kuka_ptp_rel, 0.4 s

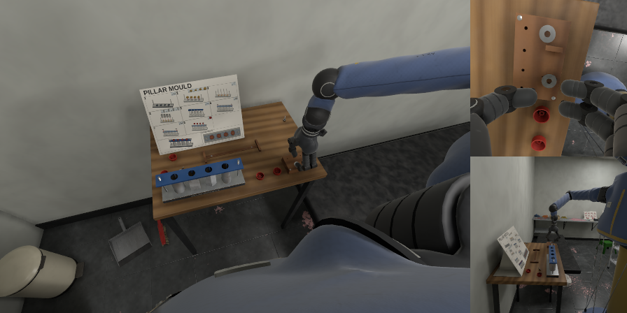R joints 100 76 -124 128 -69 -14 -39, 488 -470 73, 1 0 -100, -100 4 -1, 28, tips 0 -26 159, 15 24 160, -15 24 160. Torso joints 827. Head -22 53. Camera 123 -37 784, 55 -22 -81, -38 -92 0

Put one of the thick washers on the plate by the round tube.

PTP_REL {A1 -1.89, A2 -0.62, A3 -0.32, A4 -0.94, A5 1.86, A6 -1.17, A7 -0.70}
GRIP(27.7)
